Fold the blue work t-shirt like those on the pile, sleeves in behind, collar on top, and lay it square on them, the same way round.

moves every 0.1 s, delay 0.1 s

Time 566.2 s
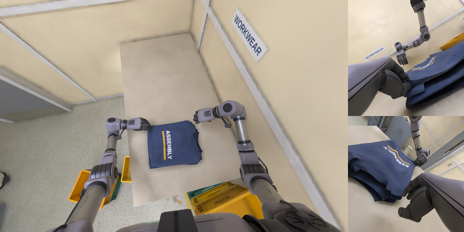C568 R541678312500599514401502490030t515525624i522569625m505569625r487569622l467570609e585645237 L453693303567574497426567492000t516453621i521441626m505442626r489450622l471449609e421643238

R501486500502500501500
R500495500
hold
hold
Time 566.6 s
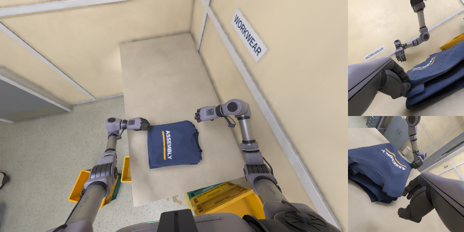C568 R542671311499598517401500490031t515523624i523570625m505570625r487570622l467570609e589644237 L453693303567574497426567492000t516453621i521441626m505442626r489450622l471449609e421643238

L500500500500500503500t505467479i498528487m500514493
L500499500500500506500t503476487i498522491m500511495r500498500l500498500
L500499500500499507500t500495498i499510496m500504498r499494500l499495500
L499499500501499507500t499508502i500503498m500501499r499493500
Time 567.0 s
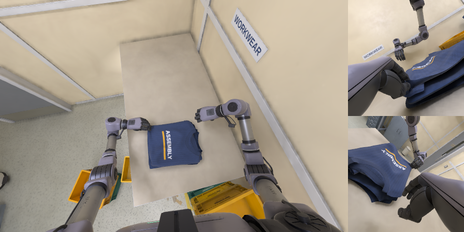C568 R542672311499599517401500490031t515523624i523570625m505570625r487570622l467571609e589644237 L453693303563578497422562492000t516454621i521441627m505442626r489449622l471448609e421644235

L499499499501499507500t499514503i500499499m500498499r499492500l499495500
L498499500500499508500t499511503i500501499m500501499r500497500l499496500
L498500500500499508500t499510502i500497500m500497500r500496500l499494500
L498499500501499507500t500502500m500498500r500498500l499496500
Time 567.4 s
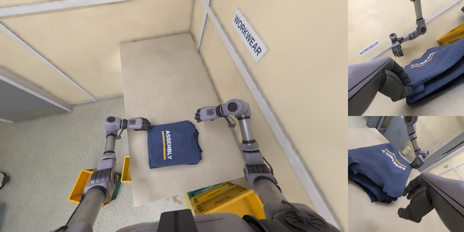C568 R542672311499599517401500490031t515523624i523570625m505570625r487570622l467571609e589644237 L452693303553585498416553491010t515466625i521441625m505442625r488441622l470442609e420645231

L498500499500499507500t500503499i500495500m500495500r500495500l499494500
L498500499500499507500t500499499i500499500m500499500r500499500l500499500
L498499500501500507500t500503500i500497500m500497500r500496500l499496500
L497499500501500507500t500502500r500498500l500498500
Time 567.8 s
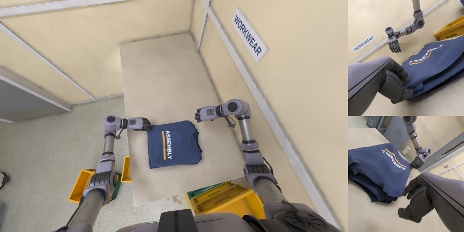C568 R542671311499599517401500490031t515523624i523570625m505570625r487570622l467571609e589644237 L451693302544590500410543491016t515469624i522438625m505438625r488437622l469437609e419646229

L496500499501499507500t500503500i500497500m500497500r500497500l499497500
L495500498501499507500
L494500499502499507500
L494499500502499506500
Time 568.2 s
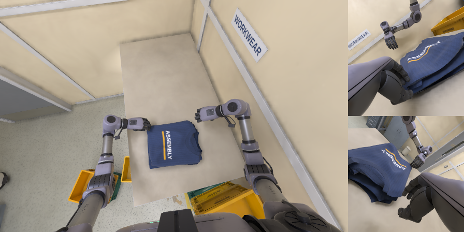C568 R542672311499599517401500490031t515523624i523570625m505570625r487570622l467571609e589644237 L449693302535594501407535490022t515472624i522435625m505435625r488434622l468434609e419647226

L493499499501500505500
L493500499500500504500
L493499499499500504500
L492499499499500504500
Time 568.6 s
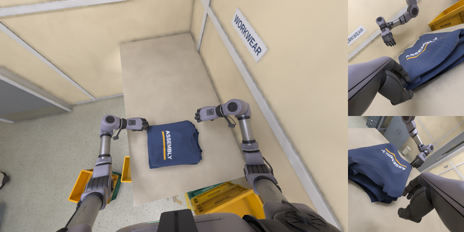C568 R542672311499599517401500490031t515523624i523570625m505570625r487570622l467571609e589644237 L446693302527596503404527490022t515472624i522434625m505435625r488434622l468433609e417647225

L491499499500500504500
L490498499500500504500t500501500i500499500m500499500r500499500l500499500
L490495498501500504500
L490492499502500504500t500502500m500498500r500498500l500498500
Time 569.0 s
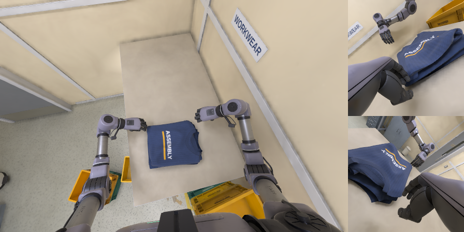C568 R542672311499599517401500490031t515523624i523570625m505570625r487570622l467571609e589644237 L442693301521598502403521490023t515472624i522434625m505434625r488434622l468433609e415646224

L490490498502499505500i500499500
L490488498503499505500i500499500
L491487498503500504500
L492487499503500503500t500501500i500499500m500499500r500499500l500499500
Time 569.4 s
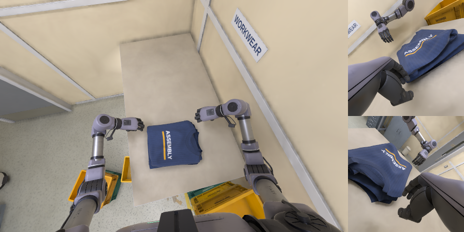C568 R542671311499599517401500490031t515523624i523570625m505570625r487570622l467571609e589644237 L437688301514599506402514490026t515474624i522433625m505433625r487432622l467432609e411645221

L493486499503500503500
L493485498502500503500t500501500i500499500m500499500l500499500
L493485499502500503500
L493484499503499503500t500501500i500499500m500499500r500499500l500499500
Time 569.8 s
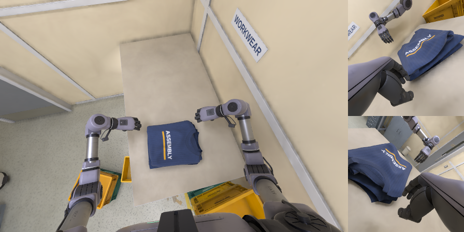C568 R542672311499599517401500490031t515523624i523570625m505570625r487570622l467571609e589644237 L433681300508599511401509490028t515475624i522432625m505432625r487431622l467431609e406644219

L494482499503499503500
L495482498503500503500t501502500i500499500m500499500l500499500
L495481499503500503500
L496482499502500502500
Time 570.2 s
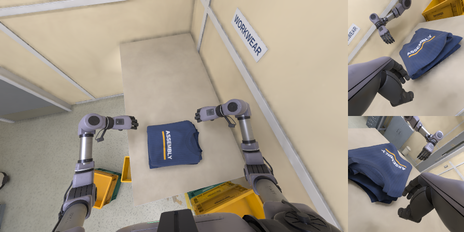C568 R542672311499599517401500490031t515523624i523570625m505570625r487570622l467571609e589644237 L431674300504599515401506490030t515475624i522431625m505431625r487430622l467430609e402642217

L498488500501500501500
hold
hold
hold
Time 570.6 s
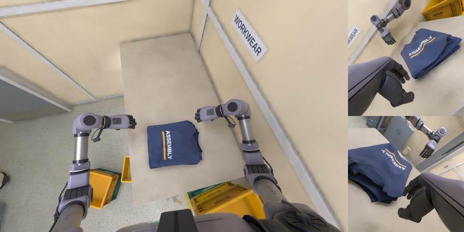C568 R542672311499599517401500490031t515523624i523570625m505570625r487570622l467571609e589644237 L430669300502598517401504490031t515477624i523430625m505430625r487430622l467430609e400641217

R499496500501500501500t500499500i500502500m500502500r500502500l500502500 L500496500501500500500t500502500i500498500m500498500r500497500l499497500
R499492500502500501500 L500493500502500500500
R499491500t500495500i500505500m500505500r500505500l499505500 L500492499502500500500t500505500i501495500m500495500r499495500l499495500
R499491500501500500500t500498500i500501500m500501500r500501500l500501500 L500492499502500500500t500502500i500498500m500498500r500499500l500499500
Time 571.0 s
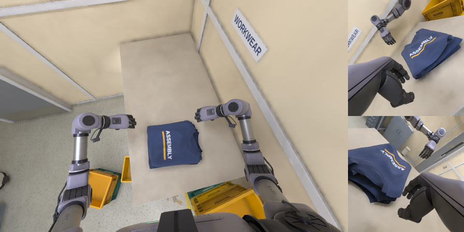C568 R542669311498598519401500490034t515523624i523572626m505572625r487572622l467572609e589644237 L430667300502598519401504490035t515478624i523429625m505428625r487428622l466427609e399640217

R499491500502500501500t500496500i500503500m500503500r500503500l499503500 L500491500502500500500t500504500i500496500m500496500r500496500l499497500
R499491499502500501500t500499500i500501500m500501500r500501500l500501500 L500492500502500500500t500501500i500498500m500498500r500498499l500499500
R499491499502500501500t500495500i500505500m500504500r500505500l499504500 L500492500502500499500t500505500i500495500m500495500r500495499l499496500
R499491500502500501500t500499500i500501500m500501500r500501500l500501500 L499492500502500499500t500501500i500499500m500499500r500499500l500499500
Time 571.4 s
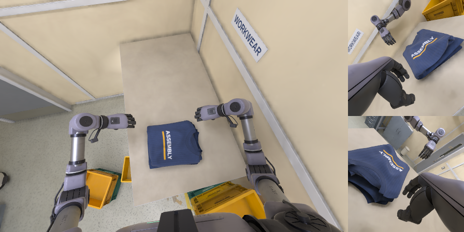C568 R541665311497598521401499490041t515519624i523575626m505575625r487575622l466575609e591643237 L430664300502598522401504490042t515482624i523424625m505424625r487424622l466424609e397639216

R499491500502500500500t500496500i500504500m500504500r500504500l499504500 L500491500502500500500t500504500i500496500m500496500r500496500l499496500
R499491500502500500500t500499500i500501500m500501500r500501500l500501500 L500492500502500500500t500501500i500499500m500499500r500499500l500498500
R499491500502500501500t500496500i500504500m500504500r500504500l499504500 L500492500502500500500t500505500i500496500m500496500r500496500l499495500
R499491499t501499500i500501500m500501500r500501500l500501500 L500492499t500502500i500499500m500499500r500499500l500499500
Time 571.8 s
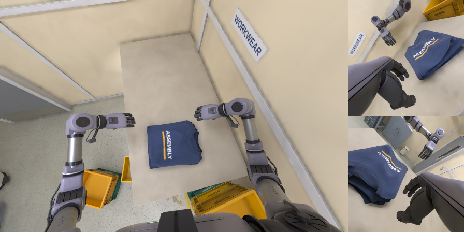C568 R541662311496597524401499490047t514516624i523578626m505578625r486578622l465579609e592643238 L430660300502597525401505490049t515485624i523421625m505421625r486421622l465420609e396638216

R499491499502500501500t501496500i500504500m500504500r500504500l499504500 L500492499502500500500t500504500i500496500m500496500r500496500l499497500
R499491500t500499500i500501500m500501500r500501500l500501500 L500491500t500501500i500499500m500499500r500499500l500499500
R499492499502500500500t500496500i500504500m500504500r500504500l499504500 L500492500502499499500t500504500i500496500m500496500r500496500l499497500
R499490500502500500500t500499500i500501500m500501500r500501500l500501500 L500492500t500501500i500499500m500499500r500499500l500499500
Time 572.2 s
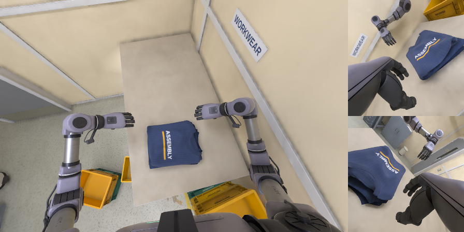C568 R540658311495596526401498490053t515513624i524581626m505581625r486581622l465582609e593642238 L430657300502596527401505490055t515488624i524418625m505418625r486418622l464417609e394637215

R499491500502500501500t500495500i500504500m500504500r500504500l499503500 L500492499502500500500t500504500i500496500m500496500r500496500l500498500
R499491500t500498500i500501500m500501500r500501500l500501500 L500491500t500501500i500499500m500499500r500499500
R498491499502500501500t500496500i500504500m500504500r500504500l499503500 L500492500502500500500t500504500i500496500m500496500r500496500l499496500
R498490500t500499500i500501500m500501500r500501500l500501500 L500492500502500500500t500501500i500499500m500499500r500499500l500499500
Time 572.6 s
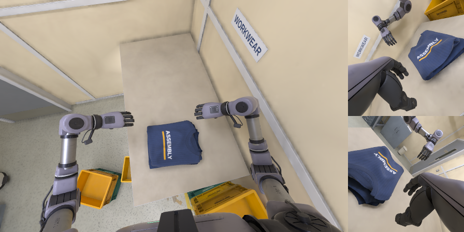C568 R540653311494595530401497490060t515509624i524584626m505584625r486584622l464585609e595641239 L430652300503595530401506490061t515491624i524415625m505415625r486415622l464415609e391635214

R499491500501500500500t500496500i500504500m500504500r500504500l499503500 L500492499502500500500t500504500i500496500m500496500r500496500l500498500
R499491500502500500500t500498500i500501500m500502500r500502500l500501500 L500492500502500500500t500501500i500499500m500499500r500499500
R499491499502500501500t500495500i500504500m500505500r500505500l500501500 L500492500502500500500t500504500i500496500m500496500r500496500l499496499
R500492499502500501500t500493500i501507500m500507500r499507500l499505498 L500492500502500499500t500507500i501494500m500494500r499494500l499495498
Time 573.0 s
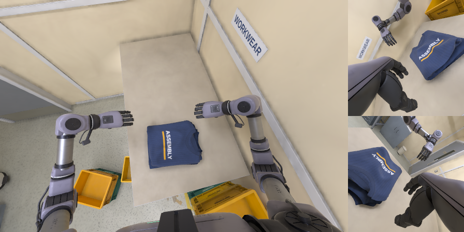C568 R539649311494595532401497490066t515506624i524587626m505588625r486588622l463588609e595640239 L430649300503594533401506490067t515494624i524412626m505412625r485411622l463411609e390634214

R500495500t500490500i501510500m500509500r499509500l498508497 L500495500t500510500i501491500m500491500r499491500l498493497
Rt500489500i501510500m500510500r499510500l498509496 Lt500511500i501491500m500490500r499490500l498492497
Rt500490499i501510499m500511500r499510500l498508496 Lt500510499i501493500m500489500r499489500l498490496
Rt500492499i501508499m500509500r499509499l499507497 Lt500508499i501493499m500491500l498492496
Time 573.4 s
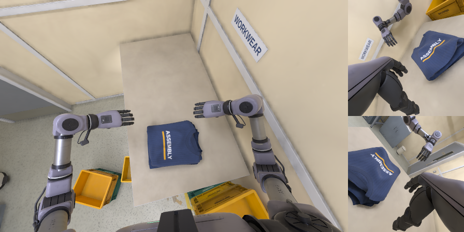C568 R539647311493594534401496490091t515494624i525600626m505599626r485600622l461597606e596639240 L430647300503594534401507490091t515506624i525401626m505401626r484400622l462404606e388633214

Li501495499r500495500
hold
hold
hold
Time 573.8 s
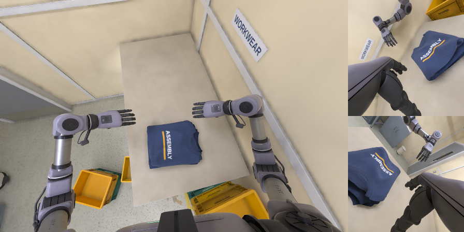C568 R539647311493594534401496490096t515488623i526604625m505606626r484606621l460602603e596639240 L430647300503594534401507490096t515512623i526395624m505394626r484393622l460398603e388633214

hold
hold
hold
hold
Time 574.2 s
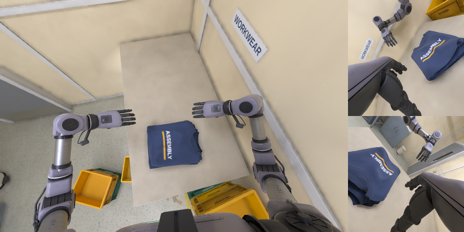C568 R539647311493594534401496490096t515488623i526604625m505606626r484607621l460602603e596639240 L430647300503594534401507490096t515512623i526395624m505394626r484393622l460398603e389633214

hold
hold
hold
hold
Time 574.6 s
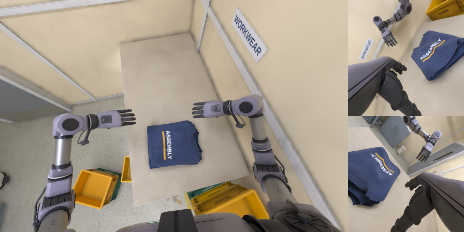C568 R539647311493594534401496490096t515488623i526604625m505606626r484607621l460602603e596639240 L430647300503594534401507490096t515512623i526395624m505394626r484393622l460398603e389633214

done
